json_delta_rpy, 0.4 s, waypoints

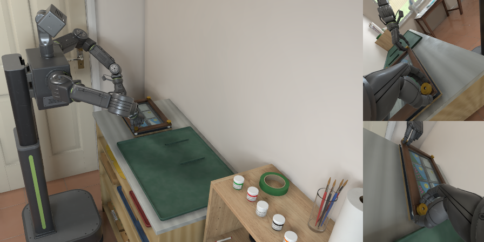R 438 -153 893, -2 -2 -100, 71 71 -3, 29, tips 14 18 104, 20 60 105, 5 60 105, -8 36 47, -18 35 42. L 443 158 894, -1 2 -100, 4 100 2, 29, tips 12 -18 104, 20 -59 105, 5 -61 105, -8 -35 48, -18 -35 44. Base. Camera -142 -1773 2000, 40 75 -52, 90 -44 6

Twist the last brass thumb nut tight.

{"right": {"position": {"x": 4.1, "y": 1.1, "z": 1.1}, "rotation": {"roll": 1.5, "pitch": -1.0, "yaw": 22.6}, "thumb": {"thumb_x": 0.4, "thumb_y": 0.4, "thumb_z": -0.1}, "index": {"index_x": 0.2, "index_y": -0.3, "index_z": 0.3}, "middle": {"middle_x": 0.2, "middle_y": 1.3, "middle_z": 0.4}, "ring": {"ring_x": -0.1, "ring_y": -0.6, "ring_z": 0.4}, "little": {"little_x": 0.4, "little_y": -0.2, "little_z": 0.5}}, "left": {"position": {"x": 0.7, "y": -0.5, "z": 0.6}, "rotation": {"roll": -0.8, "pitch": -0.3, "yaw": 22.8}, "grip": 0.37, "thumb": {"thumb_x": 0.9, "thumb_y": -0.3, "thumb_z": 0.0}, "index": {"index_x": 0.0, "index_y": -1.6, "index_z": 0.0}, "middle": {"middle_x": 0.0, "middle_y": -0.2, "middle_z": 0.0}, "ring": {"ring_x": 0.1, "ring_y": 0.6, "ring_z": 5.5}, "little": {"little_x": 0.6, "little_y": 1.4, "little_z": 5.2}}, "base": {"forward": -0.1, "left": -0.1, "turn_left": 0.0}}
